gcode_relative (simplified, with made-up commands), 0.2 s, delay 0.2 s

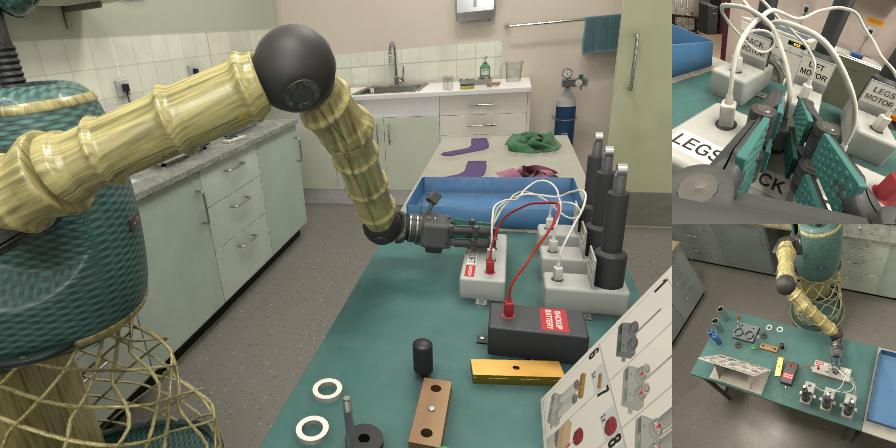R 940 -9 82, 97 -16 -16, -16 -99 1, 13. Camera 571 -953 519, 4 93 -36, 99 -8 -9

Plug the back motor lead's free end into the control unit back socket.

G91 G1 X-0.5 Y-0.1 Z-0.5 A0.0 B-0.2 C0.0 S24.7
